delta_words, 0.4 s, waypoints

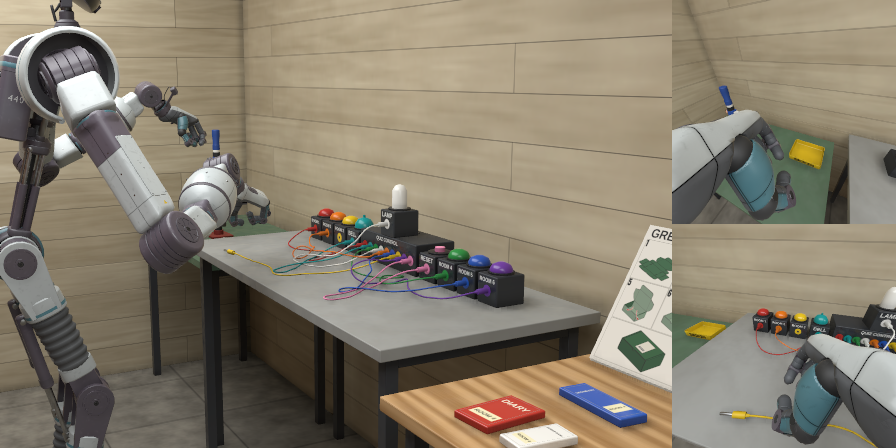R -269 448 2517, -20 88 42, 90 0 43, 10, tips 24 37 133, 26 80 135, 8 54 93. L -490 251 3013, 43 88 -18, -38 0 -92, 10, tips 24 -37 133, 26 -80 135, 9 -54 93. Base. Camera 553, 0 17 98, 100 1 0

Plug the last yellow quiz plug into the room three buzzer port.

R left 52 down 44 away 60 ccw 5 tipleft 2 open 1t500500500i500500500m500500500 L right 0 tipaway 0 close 1t500501500i500499500m499499500 B500500500
